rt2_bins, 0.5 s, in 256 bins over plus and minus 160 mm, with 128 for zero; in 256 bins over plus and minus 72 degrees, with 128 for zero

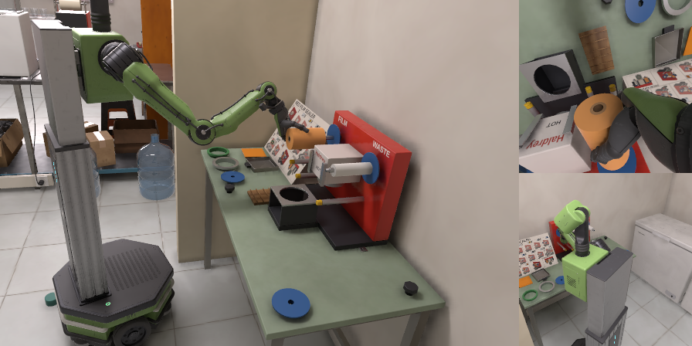R 627 -475 266, 48 -84 -27, 14 38 -92, 74, tips 15 5 125, 21 95 126, 3 93 126, -12 90 122. Base. Camera -283 -1483 775, 52 73 -44, 83 -55 8

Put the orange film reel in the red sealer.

0 162 117 128 132 126 129 99 128 128 128 128 128 128 128 128 128 128 128 128 128 128 128
